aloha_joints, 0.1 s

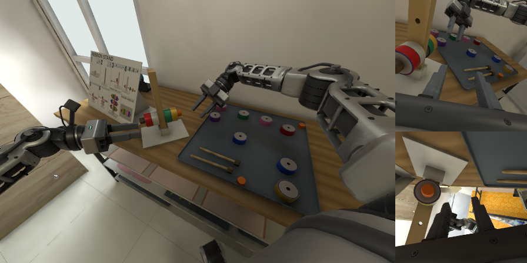R joints 89 46 -98 59 -32 82 59, 530 -210 120, -12 79 -60, -84 -40 -37, 35. L joints 54 43 -59 94 -47 47 -62, 479 27 143, 6 -98 -19, -98 -9 15, 46. Torso joints 335. Base. Head -23 42. Camera 117 -32 415, 69 -29 -67, -39 -92 0
[0.945, 0.744, -1.027, 1.633, -0.815, 0.826, -1.082, 0.42, 1.559, 0.795, -1.717, 1.031, -0.559, 1.423, 1.036, 0.32, 0.335, 0.000, 0.000, 0.000, -0.399, 0.731]

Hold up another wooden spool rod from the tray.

[0.803, 0.721, -0.970, 1.733, -0.748, 0.681, -1.125, 0.42, 1.598, 0.791, -1.747, 1.062, -0.611, 1.489, 0.946, 0.32, 0.334, 0.000, 0.000, 0.000, -0.400, 0.731]
